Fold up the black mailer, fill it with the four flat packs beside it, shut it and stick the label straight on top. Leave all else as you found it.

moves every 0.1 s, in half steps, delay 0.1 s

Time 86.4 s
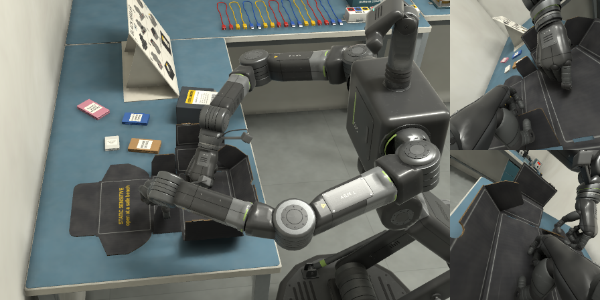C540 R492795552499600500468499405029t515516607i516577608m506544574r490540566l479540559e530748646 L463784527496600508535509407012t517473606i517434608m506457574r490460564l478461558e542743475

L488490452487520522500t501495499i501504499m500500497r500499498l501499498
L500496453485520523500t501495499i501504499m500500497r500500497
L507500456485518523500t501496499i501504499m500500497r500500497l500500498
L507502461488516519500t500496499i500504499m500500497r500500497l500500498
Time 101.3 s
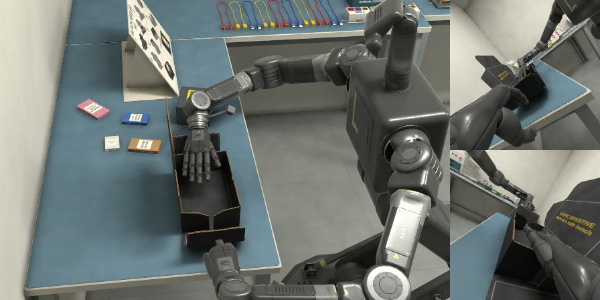C540 R493791569515589457492458410028t556604575i526641601m504653602r483645598l460622586e543760661 L505783477491586549516550415050t515485624i524420625m507421625r490460566l479461560e585748433

L488500570526500505500
Rt499501500 L489482564529500506500e495546519
Rt500501500 L491470559527500507500e497552523
Rl500501498 L490468562525500504500e496554528
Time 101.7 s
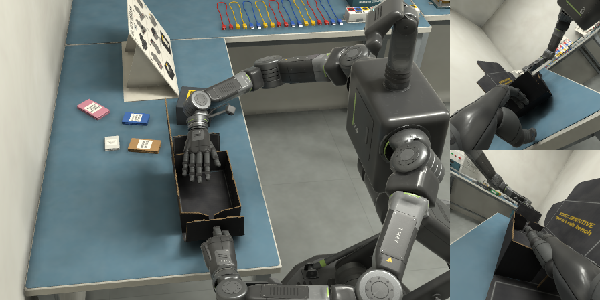C540 R493791569515589457492458410028t555604574i526641601m504653602r483645598l460622586e543760661 L502782491488575565514566426050t515485624i524420625m507421625r490460566l479461560e584755437

Rt501499500 L488466567518500503500m499500500e490540527
L487470573
Rt501499501 L486472578496500500500t500499500i500501500m500501500
Rt500500501l499502498 L485472581485500497500
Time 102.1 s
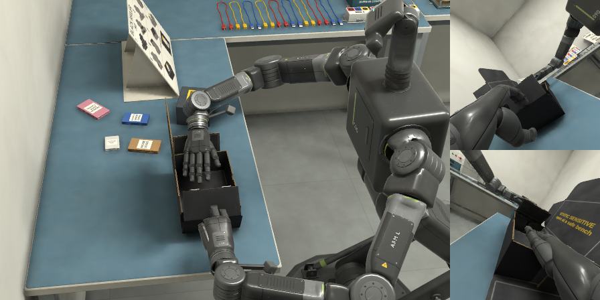C540 R493791569515589457493458410028t555604574i526641601m504653602r483645598l461621587e543760661 L501776502486568572513574434050t515485624i524421625m506421625r490460566l479461560e582763442

L487478580476500495500t500498500
Rt501500500 L488490574469500495500t500493500i500503500m500503500r500500499l500500499
Rt501499500l500502498 L491506559464500494500t500489499i500505500m500504500r500500497l501500497
Rt502499500 L492516537463498492500t501489498i500506499m500505499e465460504
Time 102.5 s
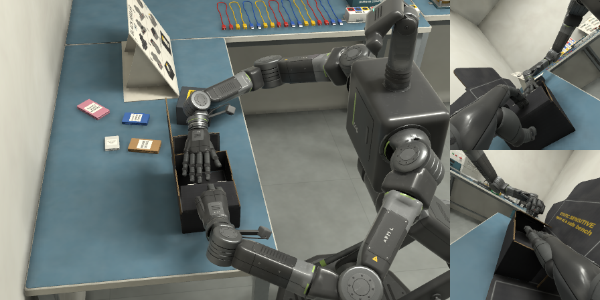C540 R493791569515589457493458409028t556604574i526641601m504653602r483645598l460623585e543760661 L498773519489580559514560422043t515481624i524423625m506423625r490460566l478461559e575760444

L494522517464498494500t500496500i500503500m500502500r500500497e472462500
Rt498501500 L496526509469500495500t500497500r500500497l500500498e479472501
Rt499500500 L498530504479500496500l500500498
Rt499500500 L500526496489500497500t500494499i500503500m500503500r500499498
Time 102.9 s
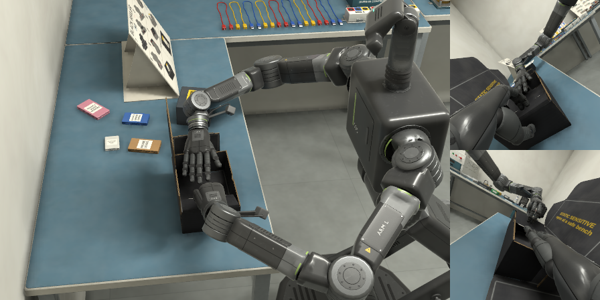C540 R493791568515589457493458409028t556604574i526641600m504653602r483645598l460624585e543760661 L498777521492591540517541410037t515478624i524426625m507426625r490460562l479461556e570753444

L500520493m500504500l500499499
Rt499500500 L500512493i500504499r499499499l500499499
Rt501500500 Lt500496500i500504500m500503500
L499504498m500503500
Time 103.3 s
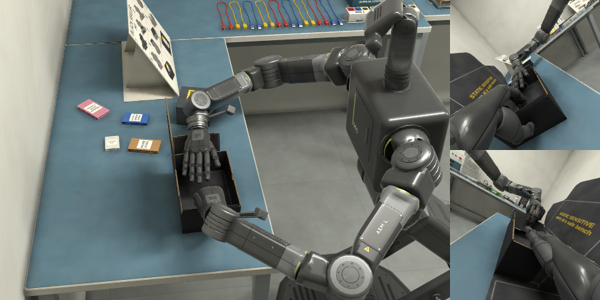C540 R493791569515589457492458410028t555604574i526641600m504653602r483645598l460624585e543760661 L498780520493593537517538409031t515474623i524429625m507428625r490459560l479460555e569753444

Rt501500500 Lt501496500i499504500m500503500r500499499
Lt501493499i499505499m500505499r500499498l500500499
Lt501492499i499505499m500505499l500499498
Lt501491498i500505499m500505499r500499498
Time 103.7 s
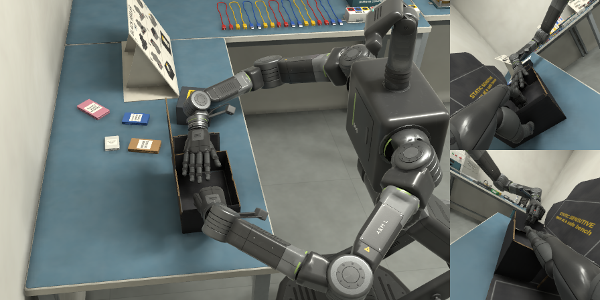C540 R493791569515589457493458409028t556604574i526641600m504653602r483645598l460624585e543760661 L498780520493593537517537409027t515473624i523431625m507431625r490458559l478460554e569753444

L501512502t501492498r500499498l500499498
L503522505t500496499i500502499m500502499r500499498
L502530508495500499500t500499500i500501500m499500500r500500499
L501540509485500495500t500500501i500499500m500499500r500501501l501501501
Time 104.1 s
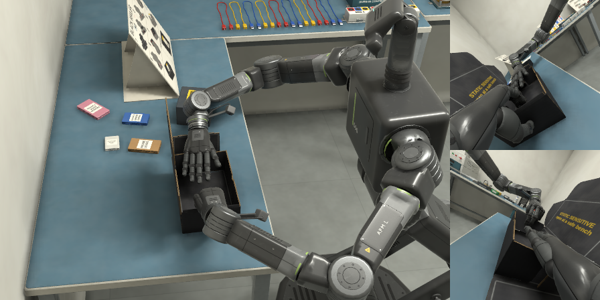C540 R493791569515589457493458410028t556604574i526641600m504653602r483645598l460624585e543760661 L498780520492593537517538409023t515471623i523434625m507433625r490457557l478458552e570753444

L502546508477502493500r500502503l501501502
L502552508475502489500t500499500i500498500r500502505l501501503
L503554505478502487500r500502506l501501503
L505552504486500488500t500500499m500499501r500502507l501501503
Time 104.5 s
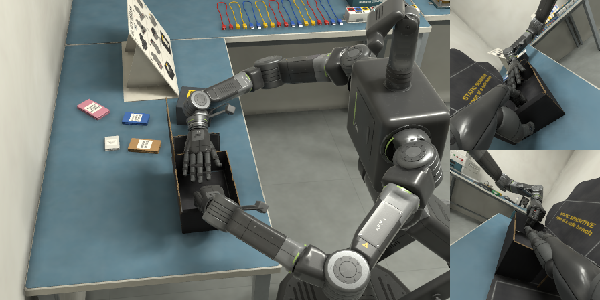C540 R493791569516589457493458410028t555604574i526641600m504653602r483645598l460624585e542760660 L497781520491596525517527405026t515474624i523433625m507432625r490457555l478460553e567750445

Lt500501500i500499501r500502511l501501505
L504542500498502489500r500502513
Lr500502514l500500504
Lr500500514
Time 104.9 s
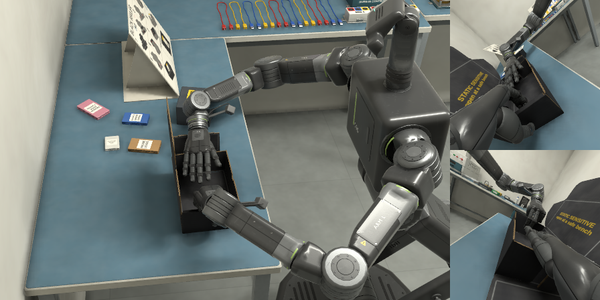C540 R493791569516589458493458409028t555604574i526641600m504653602r483645598l460624585e542760660 L497782520491598520518521404030t515476624i523431626m507431626r490460557l479461558e566749446

Lr500499514
R494502501500500500500 L494502501500500500500r499498513
Lr499498513
Lr499498512
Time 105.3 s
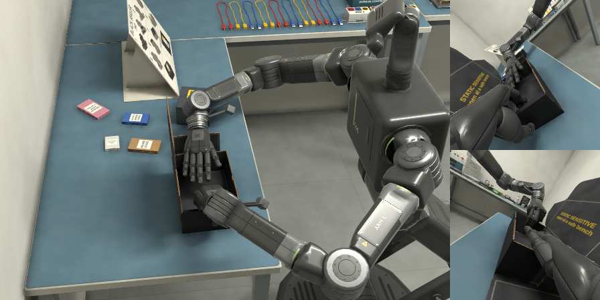C540 R493791569515590459494459409028t556604574i526641600m504653602r483645598l460624585e542760660 L497781520489597519518521404030t515476624i523431626m507431626r490460566l478461560e566749445

Lr500498508
R503504501
Rt499500500
R503506501 L502516503499502494500
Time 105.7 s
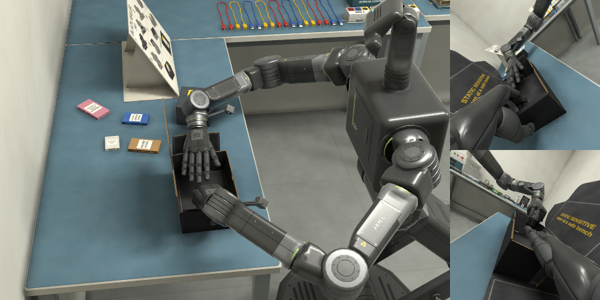C540 R493791569515590458494459409028t556604574i526641600m504653602r483645598l460624585e542760660 L497781520489597520518522404030t515476624i523431626m507431626r490460568l479461560e566749445

R505512501495500491500 L509534504499504487500r500498505
R510520501492500486500 L515554505498504480500
R510522501t499500500 L516558504498504480500r499499505
Lr499500507
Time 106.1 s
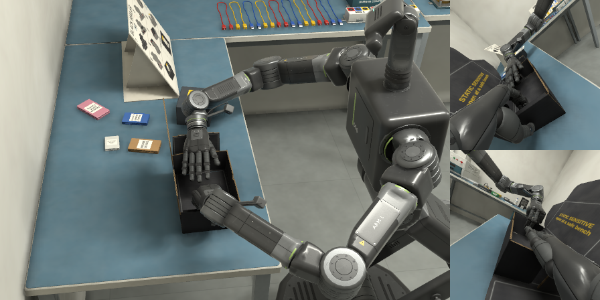C540 R493791569518588456493457410028t555604574i526641600m504653602r483645598l460624585e542760660 L497782521493598520519521404030t515476624i523431626m507431626r490458563l479461560e565749446

Rt499501500 L516552500497504488500r500502509
Lt500499500r500502511
hold
Rt501499501 L512542497498502489500t501499500i500506500m500506500r501502507
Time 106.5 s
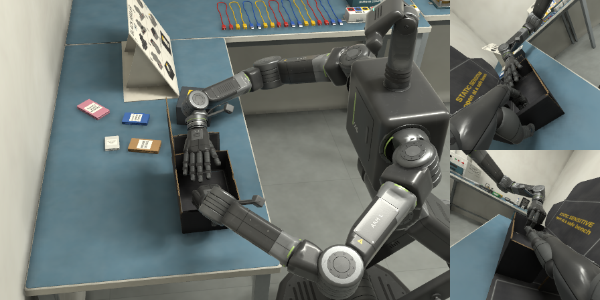C540 R494791569518588457494457410028t555604574i526641600m504653602r483645598l460624585e542760660 L497782521494598518517519403031t514477624i523431626m507431626r489458561l478461560e564749447

Rt502499501 L512528500496500489500r501502505
L512516500493500488500i500506500m500506500
L511508498488500488500i500507500m500506500
R506520499493502492500t498501500 L508506498488500491500t500499500i500506500m500506500
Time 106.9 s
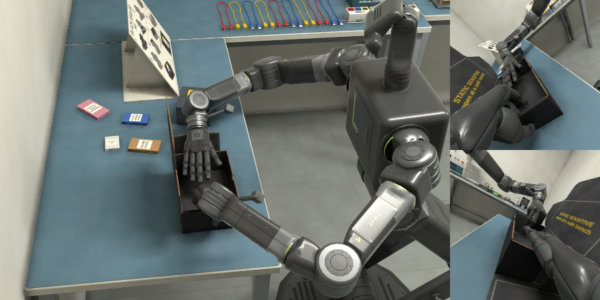C540 R493791569518589457493458410029t557603575i526641600m504653602r483645598l460624585e542760660 L498782521497599515518515403026t515477625i523437626m507437626r490458562l478461560e563748447

R506520499t497501500 L505506497487500494500i500507500m500506500
L504506495487500494500i500507499m500500499
L506506494488502495500t500494499i500504498m499504498r500500502
Rt501500500 L505508492490502494500t501483496i498509496m499509496r500499500l501500498
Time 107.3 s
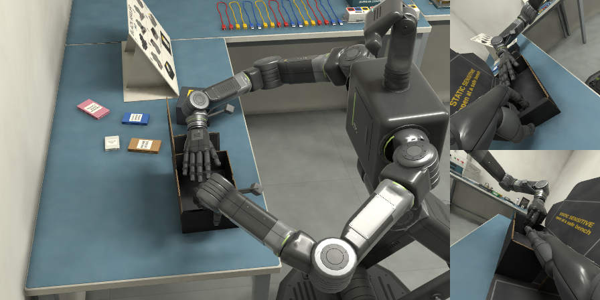C540 R493791569518588457493457410028t554604575i526641600m504653602r483645598l460624585e543760660 L498781520500600504518504402020t515476625i524442627m507440626r490460564l478461560e561745449

L505508492492500495500t503470490i497515493m499515493r500499498l501500497
L504508491495500496500t504464484i496520491m499519489r500500497
Rt501499500 L504510491t504466485m499518490r500499497l501500497e502494496
L504510491t504465484i494518492m499517491r500499498
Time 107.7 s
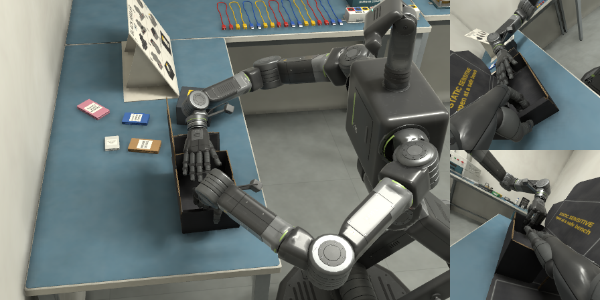C540 R493791569518588457493457410028t556604575i526641600m504653602r483645598l460624585e543760660 L499782520501600500518499402006t515469623i526448624m505447623r490458560l479461557e559744449

Rt500500499 Li493512495m500512495r500499498l500500498
Ri500500499 L504510491t505466484r500499498l500500498
Rt502500500 Li493513494m499512494l500500498
Rt503499500 Li497516492r500500498l500499498
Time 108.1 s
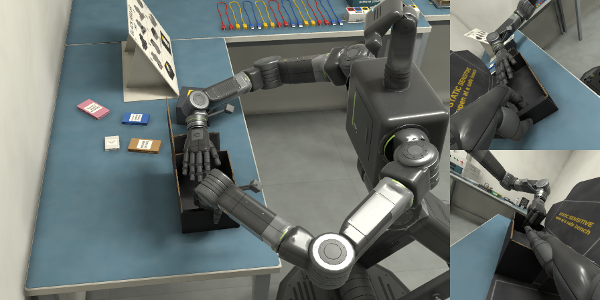C540 R493791569518588457493457410028t555604574i526641601m504653602r483645598l460624585e543760660 L499782520502600499518499402003t515466623i522448624m509448624r490457558l479461555e559743449

Rt502499500i501504495
Rt499500500
Rt499500500 Lm496514492l500499498
Lt504470486i498515493m496513493
L503520489t503474489i498512494m497511494
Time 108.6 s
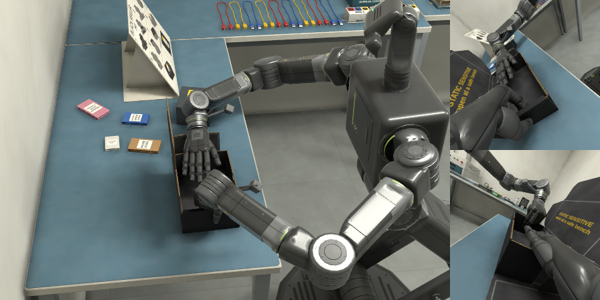C540 R493791569518588457493457410028t556604574i527640601m504653602r483645598l460624585e543760660 L499782520502600500518500402003t515466623i522448624m508448624r490457556l478459552e560743449

Rt498501500 L505530485t503477490i498511495m498510495l500499499
Ri500503496 L508538482t502479492i496509496m497509496
Rt500500501 L507546480t502481493m498509496
Rt499500501 L507550477t502482494
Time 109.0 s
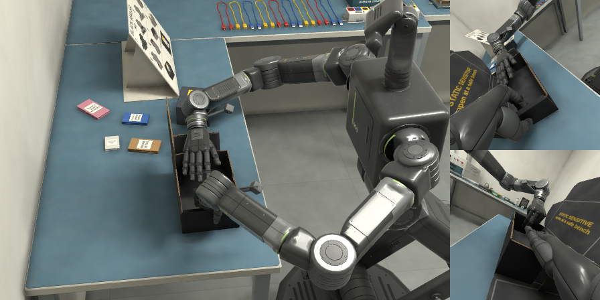C540 R493791569518588457493457410027t554604574i527640601m504653602r483645598l460624585e542760660 L499782519501600501518501402003t515466623i523448624m508447624r490456556l478458551e560743449

Rt500500501 L506552475t502483494m498509496r500501500
R504522495t501499500 Li499509496m498508496
Lt502483494
hold
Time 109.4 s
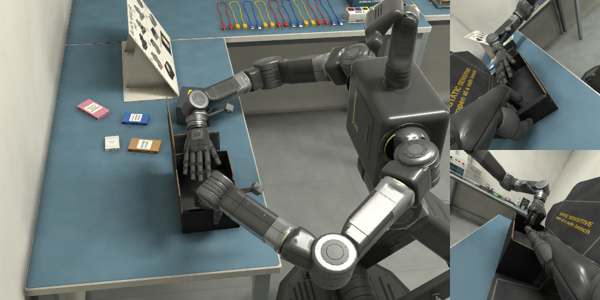C540 R494791570519588457494457410028t555604575i526640601m504653602r483645598l460624585e542760660 L499783519500600500517500401004t515466623i522447625m506447624r490456556l478458550e560744449

Rt500501500 Lt502484495
Rt503499500
L507548477t501491497i499505498m500505498
Rt501500500 L506544483t500499500i500501500m500501500r500500501
L505542488t500501500i500499500m500499500
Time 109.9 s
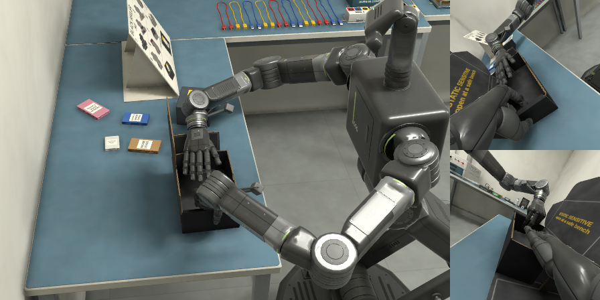C540 R494791570518588457493457410028t556603574i526640601m504653602r483645598l460624585e542760660 L499783519499600500516500401004t516466623i524447624m506447624r490456555l478458550e560744449

L505542488505496492500t500501500i500498500m500498500r500500501
Rt498500500 L506542487t500501500i500497500m500497500r500500501
Rt499500500 L506540487507498491500t500501499i500497500m500497500
Rt499500500 L506532487t500503499i500494500m500494500r500501502l500500501
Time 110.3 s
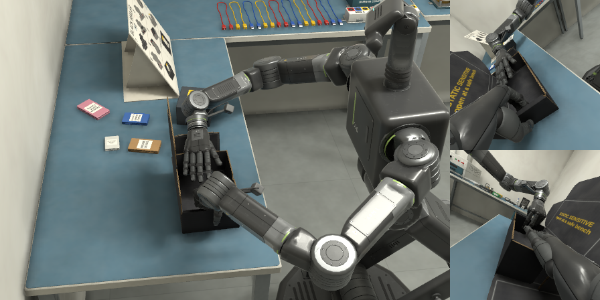C540 R494791569518588457494457410028t557604574i526641601m504653602r483645598l460624585e542760660 L498783520499600500517501401009t516470623i524446624m506446624r490456555l478458550e560744449

Rt499500500 L506510487499498491500t500509501i500488501m500488501r500501505l501502503
R505514497t501500500 L505478485497498490500t500510501i500488501m500489501r500501508l500501504
R506502499494500494500 L503436489t500505501m500492501r500503512l501502506
R506484503494500497500t501499500 L498404497t500499501r500502507l501501505
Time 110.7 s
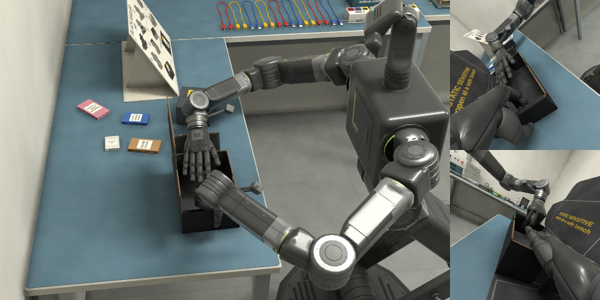C540 R494791569518588457493457410028t554604574i526641601m504653602r483645598l460624585e542760660 L499782519501600499517499401028t515477624i524434625m506434625r490457559l478460553e560743449

R506462506494498501500t499500500 L499394503t500496501r500502504l500500503e486450504
R505444509493498504500 L497412515500498500500l500500502e483454510
R504438511497496506500 L495434535500496500500l500500502
R500440516501496506500t501500500 L489462560500494500500m501499500l501501502
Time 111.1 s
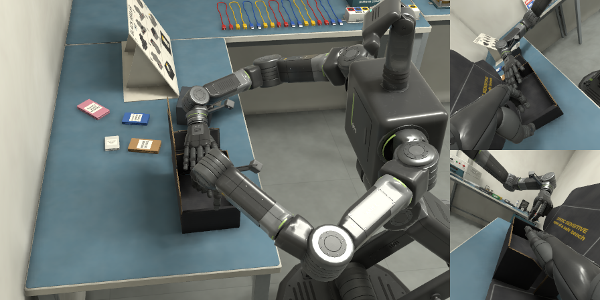C540 R494787570518588455494456411028t555604574i526641601m504653602r483645598l460624585e543759662 L498765519503600500518499402030t516477625i524431625m506431625r490460566l478460557e557735449

R496444521510496508500 L485490581500492500500
R494446525515494510500e486454508 L484520584500492500500
R490448527518494510500 L488550567500494500500
R489450529518494508500 L495576542500496500500
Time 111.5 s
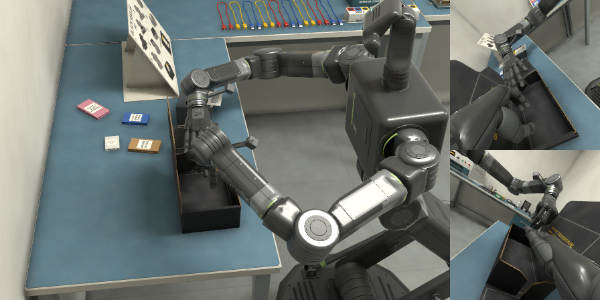C540 R493774574514591460500459409028t556604574i526641601m504653602r483645598l460624585e542752664 L495760533503600500522499403030t516476625i524431625m507430625r490460566l479461560e550733458

R490452527518496508500 L502596520e503544505
R490450527519494509500 L505602504e510546497
R490450527518494510500 L505596497e513546495
R491450528517494509500 L503580498e510540501
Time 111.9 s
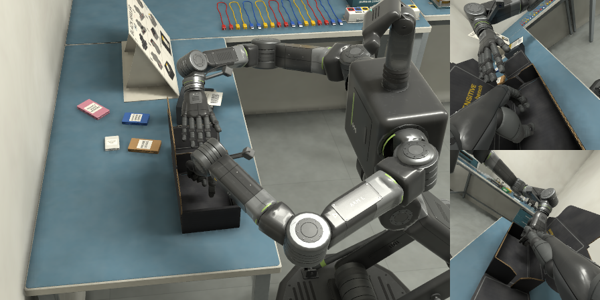C540 R490765580509596472506472404028t556604574i526641601m504653602r483645598l460624585e539744665 L494778539503600499524498403030t516476625i524431625m507430625r490460566l479461560e549740461

R489452529519496509500 L504562500
R492460521516496507500 L504542500
R499476503509496504500 L504526500
R503492489 L503526498i500499500
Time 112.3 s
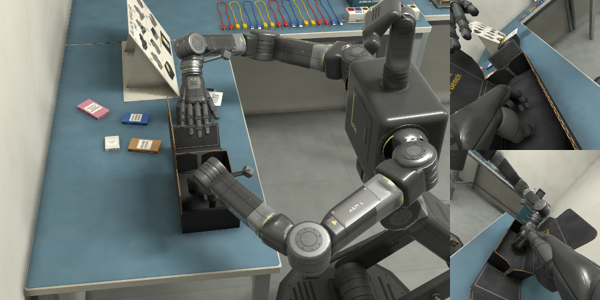C540 R488756586504598483510483402028t556604574i526641601m504653602r483645598l460624585e536736664 L495790539503600500524499403029t516476625i524432625m507431625r490460566l479461560e551746461

R502500483 L503530498t499500500
R500500481 L504532491m499499501
R502500480 L507530480i500498501
R502500480 L507530468t499499500i500498501
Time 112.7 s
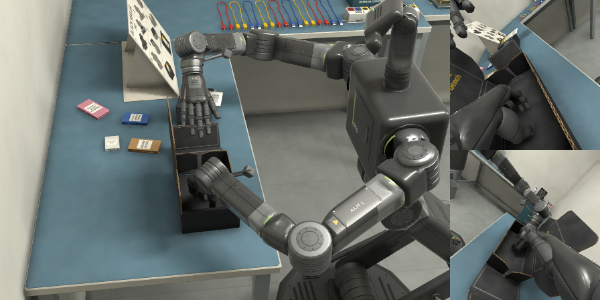C540 R489754584504599485512485402028t556604574i526641601m504653602r483645598l460624585e535735662 L495790540502600500524499403030t515477624i524432625m507431625r490460566l479461560e551747461

R502500480 L509530460i500499501
R501498478 L509532453
R501498478 L510532450t499503500
R501498478 L509532453t500503500i498507498
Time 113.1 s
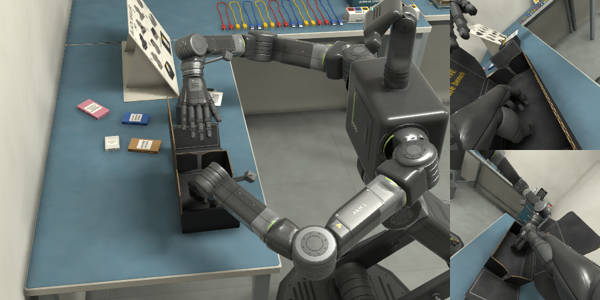C540 R489755581504599485511485402028t556604574i526641601m504653602r483645598l460624585e534736660 L495790536501600502524502403033t515472624i525419627m506429625r490460566l479461560e554748457

R502500480 L509530453t500497499i498511498m500505499r500500499l500500499
R502498480 L509530453t501489497i498514497m500509497r500500497l500500497
R502498480 L510530450t501485496i499513498m500512497l501500497
R504498479e497494495 L509526460r500500497
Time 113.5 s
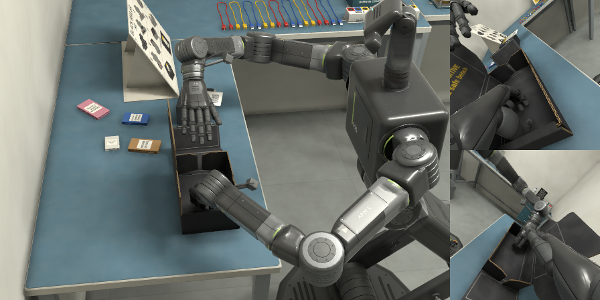C540 R489755577504599485511485402028t556604574i526641601m504653602r483645598l460624585e533736658 L496790530501600502524502403022t516466622i524425625m506432624r490460565l479461558e557748454

R504498479 L506522475t500498500i499508500m500503500r500500497l501499497
R503498482 L504520491t499508502i500504500m500499501
Lt499512504i500500502m500496502r500500497
Lt499512503i501496502m500495502r500500497l500500498
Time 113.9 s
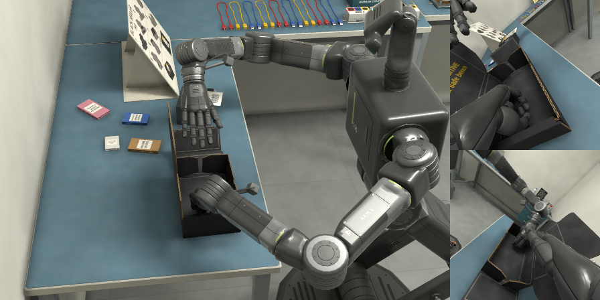C540 R490754574504599485512485402028t556604574i526641601m504653602r483645598l460624585e532735656 L497791526502600501524501403003t517456620i523437622m506439622r490460561l479460555e558747452

Lt499511503i501494503m500494503
Lt499511503r500499499l500499499
Lt499512503i501492503m501494503r499498500l500499501
L509520483t499512503r499499502l500500502
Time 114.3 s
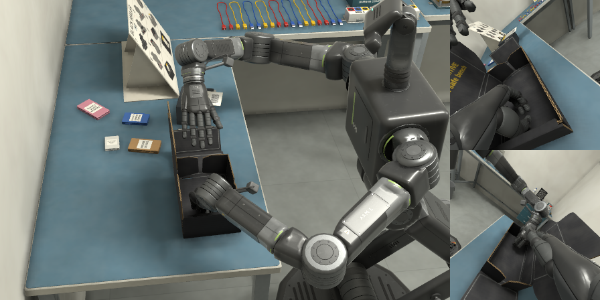C540 R490755573504599485512485402028t556604574i526641601m504653602r483645598l460624585e532735656 L496791526502600501524500403007t516461621i523439623m506438623r490460559l479460553e558747453

L510518473499500498500m501494502r500500503l500501503
L511518463t499512502m500494502r500500503
L510518457t499512502r500500503l501501502
L510518457l501500502
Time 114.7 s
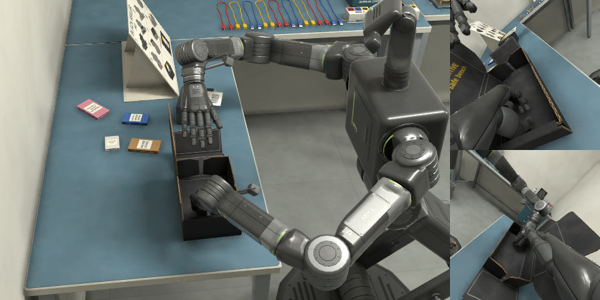C540 R490755574504599485511485402028t556604574i526641601m504653602r483645598l460624585e532735657 L497790524502600500524500403012t517464622i523438624m506435623r490460562l478460556e559747451

L509518460e518498480
L509518460r500500501
L508516458l500500501
L508506470r500500501
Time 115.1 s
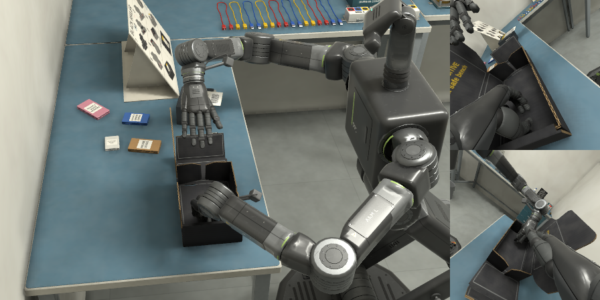C540 R490755574504599485511485402028t556604574i526641601m504653602r483645598l460624585e532735656 L498790518502600500524500403015t517466623i523437624m506434624r490459564l479460557e561746448

L505496488
L499494526
L492494558
L491504559t499503501m500498501r500500502l500500501
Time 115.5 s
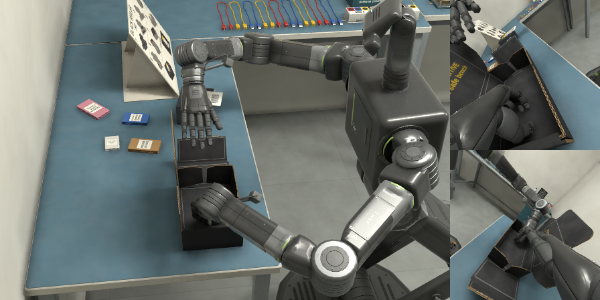C540 R490755573504599486512485402028t556604574i526641601m504653602r483645598l460624585e532735656 L498790518503600500525499403026t515474624i523432625m506432625r490459565l479460558e562746448

L492514537
L496518514r500500501
R502498499 L504498495
Lt499496499i500497500m501497500
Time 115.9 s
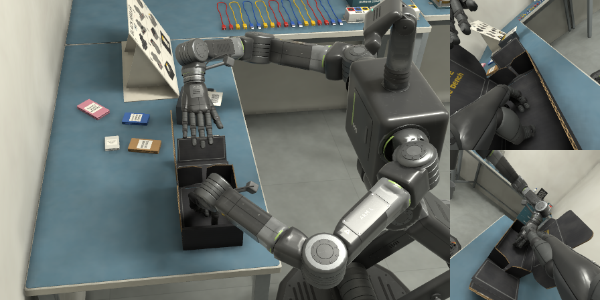C540 R490754573503599485512485402028t556604574i526641601m504653602r483645598l460624585e532735657 L496790525502600500525499403032t515479625i523432625m506432625r490460566l478460559e557746452

Lm501498500
Li500499500m501498501
Li501500500
R504498500 L503500501i500501500m500499501
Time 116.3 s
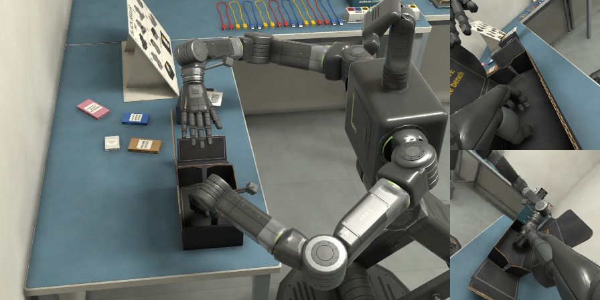C540 R490754573504599485512485402028t556604574i526641601m504653602r483645598l460624585e532735657 L496790524503600500524499403030t515475624i523430625m507430625r490460566l478460559e558746452

R505498497502500503500 L500512504500498504500
R509498495 L498520508500498507500
R507496496502500503500
hold
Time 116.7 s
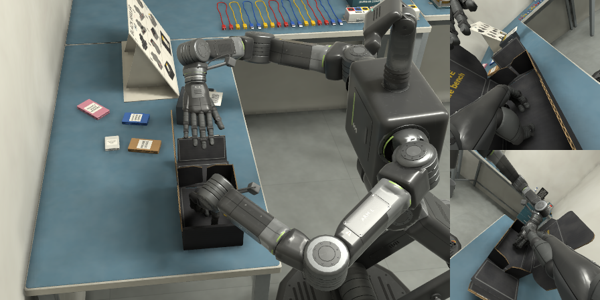C540 R491754573502599486512486402028t556604574i526641601m504653602r483645598l460624585e532735657 L496790525499600500526500403031t515477624i524432625m507431625r490460566l478460559e558747451

L500520500m499498501
Lt500497501i500498501
hold
hold
Lt499496500i500497501m500498501
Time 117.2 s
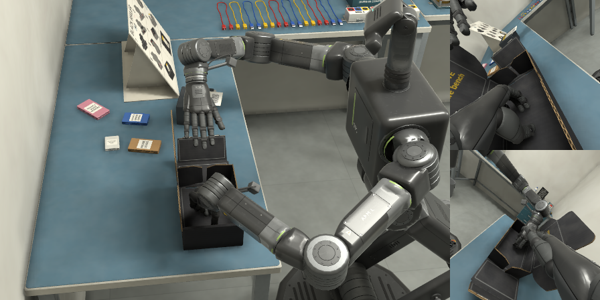C540 R491754573501599487512487402028t556604574i526641601m504653602r483645598l460624585e532735657 L496790525499600500525500403031t516477625i524432625m506431625r490460566l478460559e558747452

R497500499
hold
R497498499 Lt499495499
Lm501498500
Lt498495499i501496500
hold
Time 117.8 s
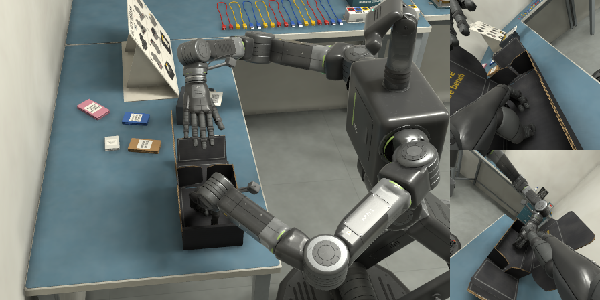C540 R491754572501599487512487402028t556604574i526641601m504653602r483645598l460624585e532735656 L496790525499600500525500403031t516477625i524432625m506430625r490460566l478460559e558747452

Rt504498502i500501499m500500501 Lt498494499
Rt519479514i499492508m501493508r500489510l500497503
Rt520449532i498479517m502477517r502449523l503474517 Li500497501m500500501
Rt496422545i498469521m502466520r506407502l512434512 Lt497494499
Rt453408539i499476515m501466516r507410462l517421481 Lm500501501
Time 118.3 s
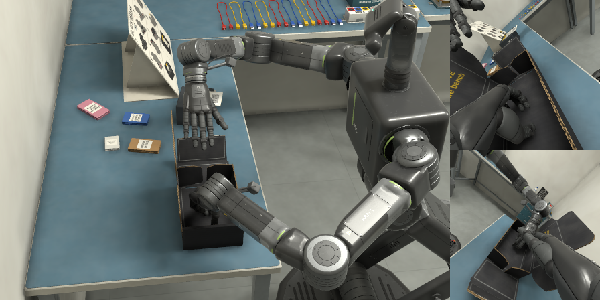C540 R491754572501599487512487402034t567594581i526637605m505650606r483639604l460621588e532735656 L496790525499600500526500403032t516477624i524431625m507429625r490460566l478460559e558747452

Rt442429520i499484508m501474507r505446447l513444458
Rt455458503l509479465 Lt498494499
Rl505498486
R500500500t492497499i500498501m500498500r500500496l502500494 Lt499496500i500496501
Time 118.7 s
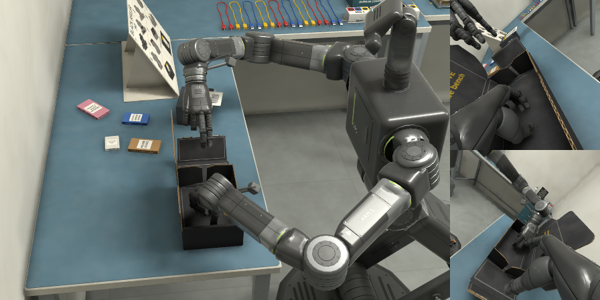C540 R491754573501599487512487402096t528498626i524608623m506610625r490540573l477539570e532735656 L496790525499600500525500403029t514475624i524432625m507431625r490460566l478460559e558747452

R499502510497502499500t497508500i500494501m500494500l501501496
R497504527496502500500t498515501i500489501m500488500
R496506549493502500500t500513500i500487500m500487500 Lt499497500i500496501
R494508564490502499500t500511500i500488500m500487500 Lm499500500
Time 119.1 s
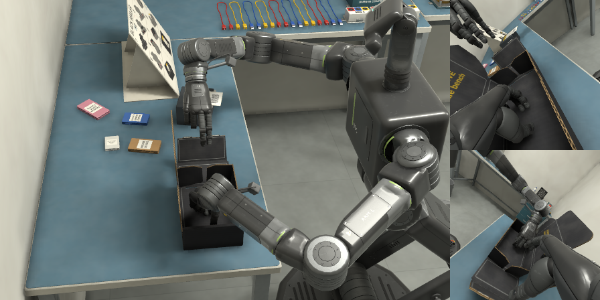C540 R490754575501599485511485402088t515497624i524600625m507601625r490540566l479539560e533735658 L496790525499600500525501403028t514474624i524431625m507430626r490460566l478460559e558747452

R493510574490502499500t500512500i500488500m500488500 Lt499498500
R492510577490502499500t500506500i500488500m500488500
R492510577489502497500t500505500i500495500m500495500e537508543
R492508577489502497500t500503500i500495500m500495500 Lt500499500
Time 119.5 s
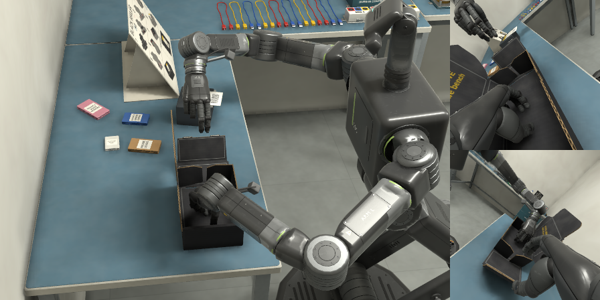C540 R489756588501598479510478403058t515511624i524584625m507585625r490540566l479539560e539739667 L496790525499600500525500403028t514474624i524431625m506431625r490460566l478460559e558747452

R494516576490502499500i500499500m500499500
R492524570488502500500t500507500i500496500m500497500r500501498l500500498 Lm501500500
R493544555485502497500t500500499i500499500m500499500r500501500l501500500 Li500495501
R495564535482502497500t500504500i500497500m500497500r500500499l500500499
